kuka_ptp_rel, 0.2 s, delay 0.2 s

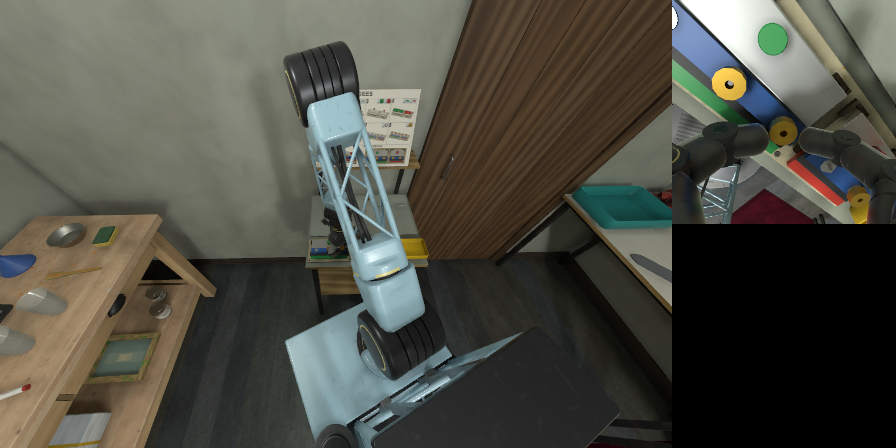R joints -2 42 -12 134 50 3 12, 510 -101 48, 4 -10 -99, 35 -93 11, 24, tips 0 -25 158, 30 118 163, 0 23 161, -30 120 161. Torso joints 610. Camera 9 171 936, 57 -27 -78, -43 -90 0

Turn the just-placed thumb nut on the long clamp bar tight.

PTP_REL {A1 4.61, A2 -0.18, A3 4.36, A4 0.58, A5 -9.78, A6 -2.46, A7 -9.54}
GRIP(23.9)
